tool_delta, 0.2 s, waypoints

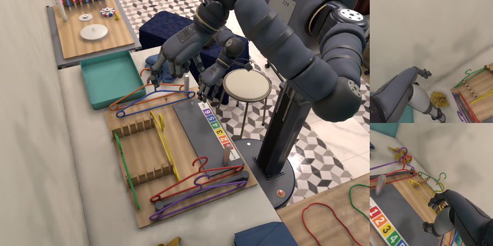R 98 886 877, -13 99 -10, -76 -16 -63, 42, tips 15 18 125, 24 76 126, 7 76 126, -10 40 66, -21 39 60. L -15 485 556, 0 100 0, 93 0 37, 96, tips 15 12 123, 23 -106 124, 6 -106 125, -10 -40 66, -21 -39 59. Base. Camera 1111, 0 77 64, 100 0 0

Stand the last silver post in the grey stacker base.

R449483498504500499501t500499500i500500500m500500500r500500499l500500500 L500500500t500500500i500500500m500500500r500500500l500500500 B500500500
